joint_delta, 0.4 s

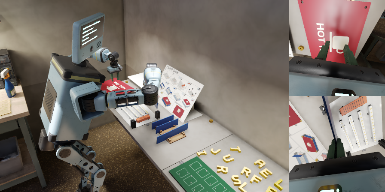R joints 116 30 -86 90 93 -96 -16, 529 -143 1025, 0 0 -100, -97 23 0, 3. L joints 114 59 -89 116 -88 92 -33, 440 283 990, 0 0 -100, -100 0 0, 41. Torso joints 444. Base. Camera -250 -1294 1842, 46 73 -51, 85 -53 1

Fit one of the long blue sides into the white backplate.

R476435474468476539407498 L500500500501500500501500 B500500500
